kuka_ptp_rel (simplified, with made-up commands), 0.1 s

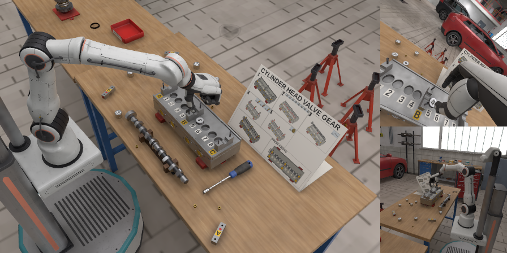R joints 45 6 96 13 60 -67, 539 -342 188, 0 0 -100, 99 -13 0, 29, tips 21 31 176, 21 102 178, 9 62 102, -14 58 90, -30 56 83. Torso joints 377. Base. Camera -123 -1040 1178, 43 49 -76, 75 -66 0

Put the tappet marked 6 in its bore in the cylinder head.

PTP_REL {A1 -3.10, A2 0.25, A3 -1.00, A4 -3.56, A5 -2.00, A6 8.26}
GRIP(29.5)
SET_ring({ring_x 0.0, ring_y 0.1, ring_z 1.0})
SET_little({little_x 0.5, little_y -1.1, little_z 1.2})
